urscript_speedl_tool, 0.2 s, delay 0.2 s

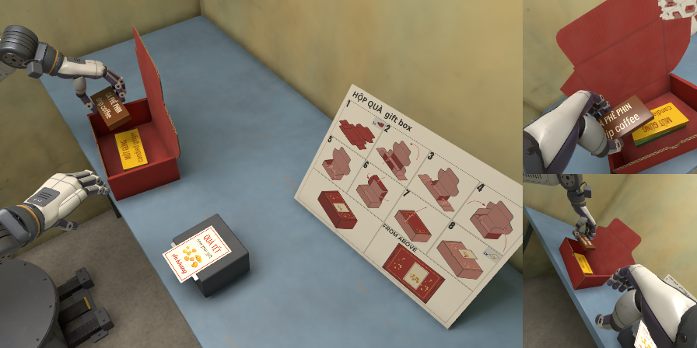R -348 644 475, 14 92 37, 33 -39 86, 60, tips 15 9 125, 21 84 125, 4 84 126, -12 85 122, -28 87 109. L -391 677 822, 24 96 -11, -88 17 -45, 54, tips 15 -13 124, 21 -82 125, 4 -81 125, -13 -80 122, -28 -79 109. Camera 1604, 0 76 65, 100 1 0

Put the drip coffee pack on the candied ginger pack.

speedl(in_tool([0.000, 0.000, 0.000, 0.00, 0.00, 0.00]), a=5) # right
rq_move(95) # right
set_thumb([0.000, 0.000, 0.000]) # right
set_index([0.000, 0.000, 0.000]) # right
set_middle([0.000, 0.000, 0.000]) # right
set_ring([0.000, 0.000, 0.000]) # right
set_little([0.000, 0.000, 0.000]) # right
speedl(in_tool([0.070, -0.014, 0.021, 0.00, 0.00, 0.00]), a=5) # left
rq_move(152) # left
set_thumb([0.000, 0.012, 0.005]) # left
set_index([0.003, -0.005, 0.000]) # left
set_middle([0.000, 0.000, 0.000]) # left
set_ring([0.000, 0.000, 0.000]) # left
set_little([0.000, 0.000, 0.000]) # left
